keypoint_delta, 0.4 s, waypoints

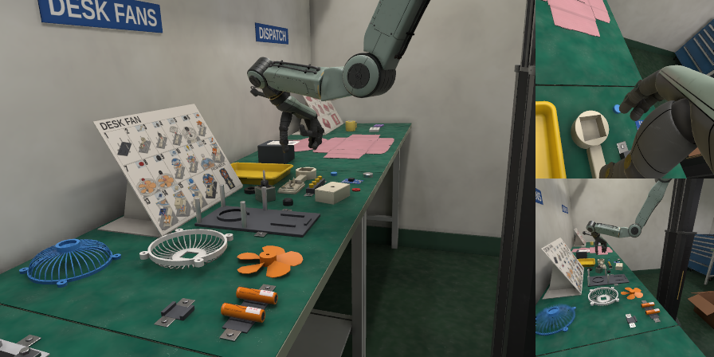R 88 239 1312, 0 100 0, 91 0 41, 77, tips 20 8 149, 31 104 150, 8 105 150, -14 49 80. Base. Camera 1156, -1 25 97, 100 6 0

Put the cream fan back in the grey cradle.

R521530537489501527513500478t500500500i500501500m500501500r500499499
